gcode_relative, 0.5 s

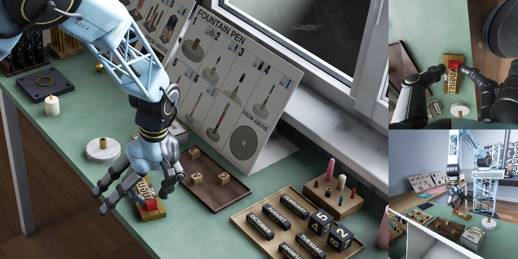R 686 -54 66, -2 0 -100, -96 27 2, 32, tips 0 -29 176, 30 125 156, 0 27 178, -30 125 156. Camera 65 -954 1113, 50 61 -62, 79 -61 4

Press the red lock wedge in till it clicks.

G91 G1 X-0.2 Y0.4 Z-17.1 A0.3 B1.4 C0.5 S32.1
